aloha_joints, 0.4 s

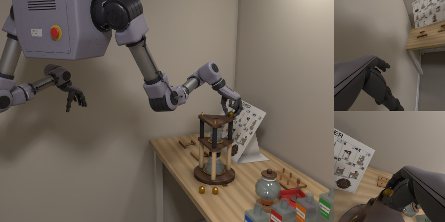R joints 19 11 82 -22 -85 64, 532 -446 300, 0 1 -100, 38 -93 -1, 17, tips 16 31 124, 22 64 125, 5 63 125, -12 42 56, -28 40 51. L joints -27 14 133 7 -68 10, 333 307 291, 0 -1 -100, -100 0 0, 96, tips 15 12 123, 26 -105 124, 5 -106 125, -16 -106 122, -40 -102 103. Torso joints 777. Base. Camera -827 -835 706, 85 45 -27, 47 -88 -1
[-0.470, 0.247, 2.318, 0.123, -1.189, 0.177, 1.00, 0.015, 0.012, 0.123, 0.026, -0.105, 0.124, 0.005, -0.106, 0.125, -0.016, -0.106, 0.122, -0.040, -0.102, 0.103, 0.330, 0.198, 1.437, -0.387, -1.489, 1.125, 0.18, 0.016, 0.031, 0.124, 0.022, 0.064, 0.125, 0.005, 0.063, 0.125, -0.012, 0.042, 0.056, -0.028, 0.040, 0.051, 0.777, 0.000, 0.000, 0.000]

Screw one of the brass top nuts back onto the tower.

[-0.471, 0.249, 2.319, 0.125, -1.189, 0.178, 1.00, 0.015, 0.012, 0.123, 0.026, -0.105, 0.124, 0.005, -0.106, 0.125, -0.016, -0.106, 0.122, -0.040, -0.102, 0.103, 0.623, 0.137, 0.972, -0.503, -1.829, 1.877, 0.03, 0.016, 0.045, 0.120, 0.022, 0.060, 0.123, 0.005, 0.056, 0.122, -0.012, 0.043, 0.056, -0.027, 0.039, 0.052, 0.777, 0.000, 0.000, 0.000]
